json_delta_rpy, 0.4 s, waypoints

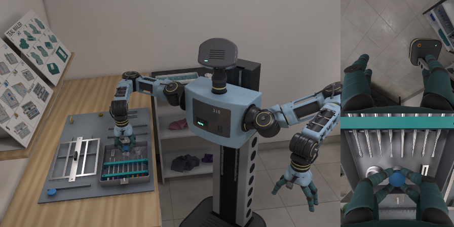R 341 -331 46, 0 0 -100, 71 -71 0, 12, tips 19 -15 130, 19 14 130, -19 14 130, -19 -14 130. L 252 441 111, 0 0 -100, 0 -100 0, 112, tips 19 66 131, 19 -66 131, -19 -66 131, -19 66 131. Base. Camera 1140 688 980, -64 -57 -51, -64 77 -6

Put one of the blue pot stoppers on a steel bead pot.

{"right": {"position": {"x": 0.0, "y": 0.0, "z": 16.0}, "rotation": {"roll": 0.0, "pitch": 0.1, "yaw": 0.0}, "grip": 0.00, "thumb": {"thumb_x": -0.4, "thumb_y": 5.3, "thumb_z": -1.5}, "index": {"index_x": 0.0, "index_y": -10.1, "index_z": -4.0}, "middle": {"middle_x": 0.0, "middle_y": -10.0, "middle_z": -4.1}, "ring": {"ring_x": 0.0, "ring_y": 11.3, "ring_z": -4.4}}, "left": {"position": {"x": 0.2, "y": 0.2, "z": 0.0}}, "base": {"forward": 0.3, "left": 0.5, "turn_left": 0.0}}
